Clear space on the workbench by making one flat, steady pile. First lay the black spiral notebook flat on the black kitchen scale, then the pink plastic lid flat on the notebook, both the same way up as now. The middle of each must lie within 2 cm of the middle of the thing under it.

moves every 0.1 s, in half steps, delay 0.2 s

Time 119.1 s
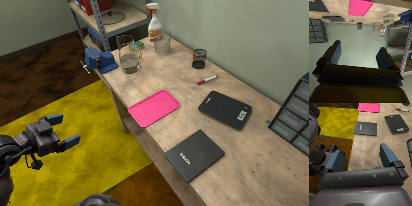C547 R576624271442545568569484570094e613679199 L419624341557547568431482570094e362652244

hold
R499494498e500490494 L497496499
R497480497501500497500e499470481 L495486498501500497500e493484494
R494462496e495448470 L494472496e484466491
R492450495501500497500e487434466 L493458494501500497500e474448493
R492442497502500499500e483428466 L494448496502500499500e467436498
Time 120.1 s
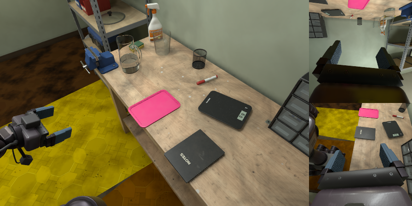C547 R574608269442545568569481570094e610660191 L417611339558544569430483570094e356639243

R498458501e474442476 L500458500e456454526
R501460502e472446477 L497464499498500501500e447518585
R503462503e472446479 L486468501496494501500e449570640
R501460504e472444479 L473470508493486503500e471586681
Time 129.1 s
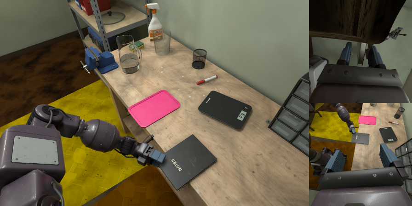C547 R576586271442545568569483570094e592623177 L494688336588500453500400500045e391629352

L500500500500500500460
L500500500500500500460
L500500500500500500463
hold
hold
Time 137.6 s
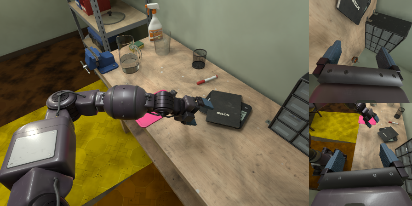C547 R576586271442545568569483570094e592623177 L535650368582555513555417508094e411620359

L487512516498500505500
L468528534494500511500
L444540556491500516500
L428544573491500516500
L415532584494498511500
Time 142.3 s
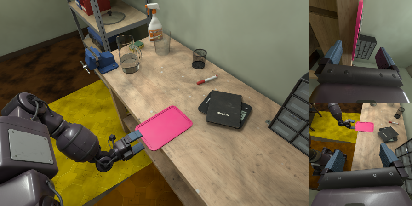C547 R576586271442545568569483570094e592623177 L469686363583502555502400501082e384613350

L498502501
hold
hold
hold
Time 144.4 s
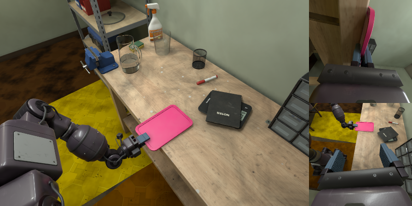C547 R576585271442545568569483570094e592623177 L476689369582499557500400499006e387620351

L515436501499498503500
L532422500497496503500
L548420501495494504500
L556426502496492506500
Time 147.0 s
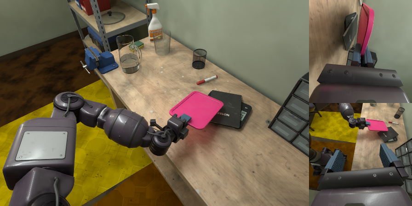C547 R575585271442545568569483570094e592623177 L522660372560523577514403518006e414622360

L599510507509482495500e623522497
L599512507507484495500e623514491
L595524506505488496500e609522483
L584534506503492497500e591534475
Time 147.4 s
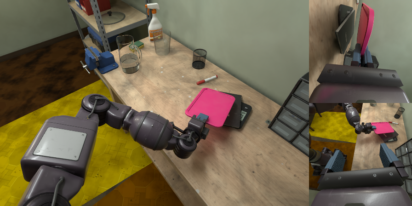C547 R576586271442545568569483570094e592623177 L541662374551516584509401514006e436627360

L559542503e562534476
L535538501
L513534501500500500500
L504532500500500500540
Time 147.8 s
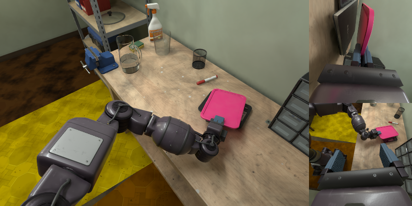C547 R576585271442545568569483570094e592623177 L556669375547514587506401512006e455633356

L501520502500500500540
L500506500500500500540
L500500500500500500540
L499500498500500500540
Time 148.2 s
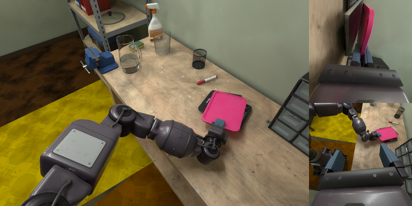C547 R576586271442545568569483570094e592623177 L558674375547513587506401512014e458636354

L500502500500500500540
L500500500500500500540
L500500500500500500529
hold
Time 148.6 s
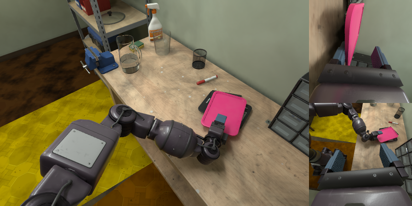C547 R576586271442545568569483570094e592623177 L558674375547513587506401512072e458636354

hold
hold
L501506504496500501500
L503510507494500502500
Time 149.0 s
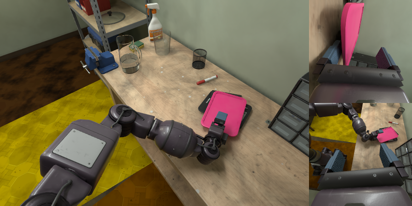C547 R576586271442545568569483570094e592623177 L558674375547513587506401512094e458636354

L505512509493500505500
L505512509495500504500
L504506505496500501500
hold
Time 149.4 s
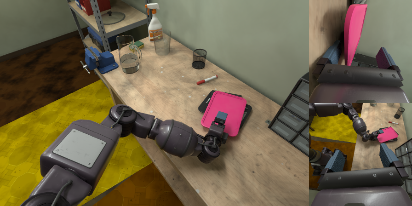C547 R576586271442545568569483570094e592623177 L558676376547518587508402515094e458636354

L501506502
hold
L497506499
L490502485
L481498467
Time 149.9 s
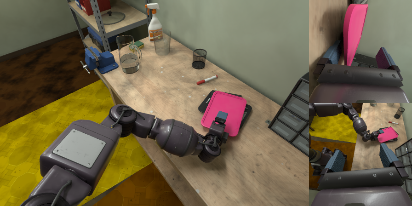C547 R576586271442545568569483570094e592623177 L559676377546519587509402516093e459636354

L474488454
L475474458498500501500e491478510
L488464481498500501500e501458513
L504464505498500501500e505460509
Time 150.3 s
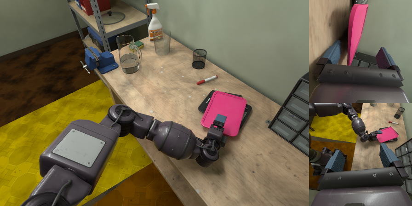C547 R576586271442545568569483570094e592623177 L555675371547519586509402516094e457636355

L513476523
L517490532498500501500
L517500532
L518500530
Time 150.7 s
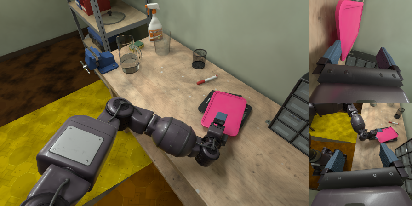C547 R576585271442545568569483570094e592623177 L555668371547520586509402517094e457629357

L511500517
L501498504
L490492485
L481484469
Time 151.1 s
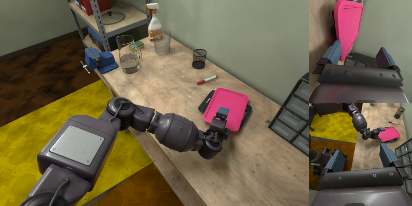C547 R576586271442545568569483570094e592623177 L558668376547520586509402518094e458629356

L467470453495502504500e485460512
L451464446491504505500e472444517
L436458456487506510500
L426466469483506511500
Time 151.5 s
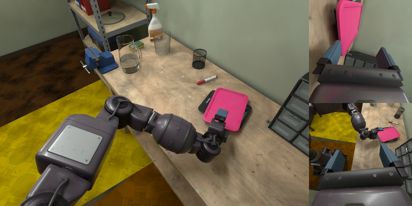C547 R576586271442545568569483570094e592623177 L554665370547522585511402519094e456625358

L417470491483506511500
L413476508484508513500
L408478516484508513500
L408480518483508511500
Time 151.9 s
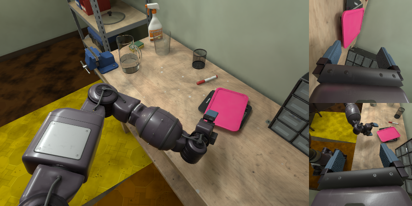C547 R576586271442545568569483570094e591623177 L540657363549534580518406529094e443614362

L410482518483508511500
L416482515485506510500
L432484512488504509500
L452488508490504506500
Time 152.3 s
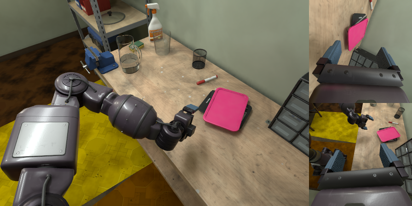C547 R576585271442545568569483570094e591623177 L521653367550548572528412539094e421601362

L476496505
hold
hold
hold
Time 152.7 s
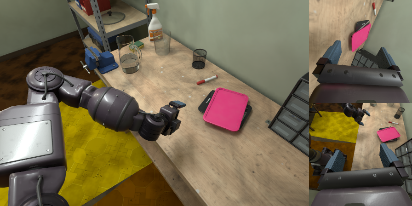C547 R576585271442545568569483570094e591623177 L510650368550555567532417545094e409593358

L500498500
hold
hold
L502498499
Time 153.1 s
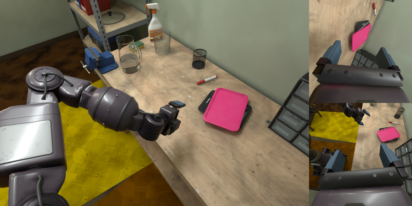C547 R576585271442545568569483570094e592623177 L510650369550555567532417545094e409593358

hold
hold
hold
hold
hold
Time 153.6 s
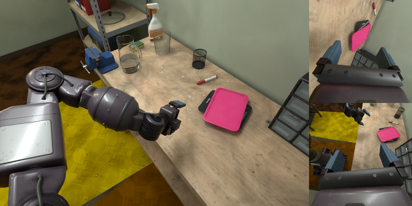C547 R576586271442545568569483570094e592623177 L510650368550555567532417545094e409593358

hold
hold
hold
hold
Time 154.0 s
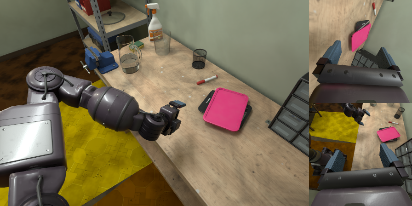C547 R576586271442545568569483570094e592623177 L510650368550555567532417545094e409593358

hold
hold
hold
hold
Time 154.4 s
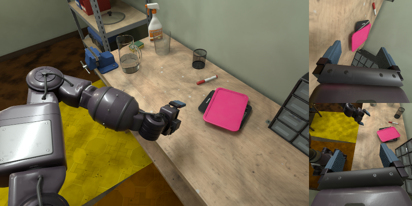C547 R576586271442545568569483570094e592623177 L510650368550555567532417545094e409593358

done
